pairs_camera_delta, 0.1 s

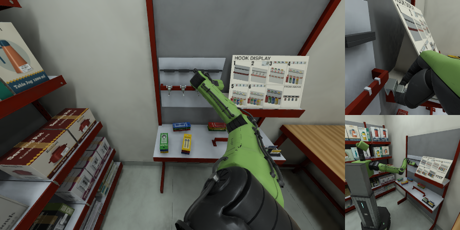R 265 -156 734, 19 25 95, 97 -21 -14, 6, tips 15 32 124, 15 61 125, 7 45 62, -10 43 56. Base. Head -44 38. Camera 733, 0 -79 -62

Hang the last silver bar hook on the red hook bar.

position x=+3 y=-37 z=-5 rotation rx=+4.2 ry=-3.3 rz=+6.4 grip=-6 thumb thumb_x=+1 thumb_y=+8 thumb_z=-2 index index_x=+2 index_y=-8 index_z=-2 ring ring_x=+0 ring_y=+0 ring_z=+0 | base forward=+0 left=+0 turn_left=+0.0 | head pan=+0.1 tilt=+0.0
